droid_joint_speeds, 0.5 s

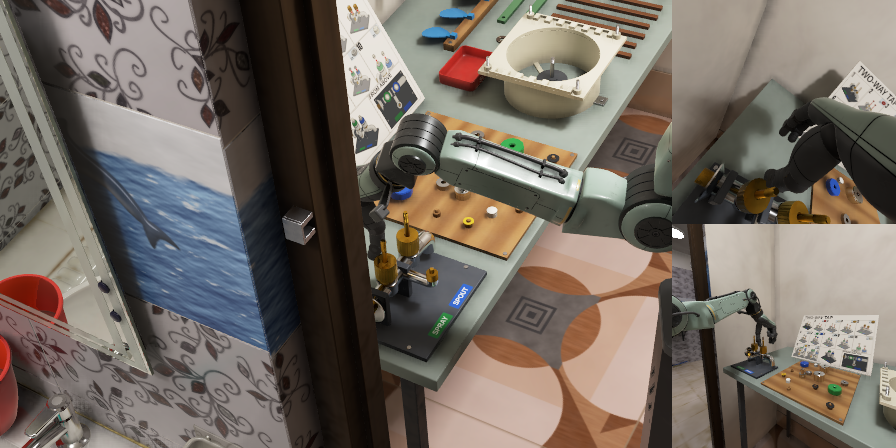R joints -84 12 98 -11 -75 18, 160 572 106, 0 0 -100, 42 91 0, 65, tips 24 17 149, 31 101 150, 8 101 150, -13 48 79. Torso joints 789. Camera -1084 284 1347, 71 18 -68, 15 -98 -10

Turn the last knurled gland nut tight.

[-0.18, -0.05, 0.06, -0.10, -0.05, 0.17, 0.37, -0.003, -0.007, -0.001, 0.000, 0.000, 0.000, 0.000, 0.000, 0.000, 0.000, 0.000, 0.000, 0.000]
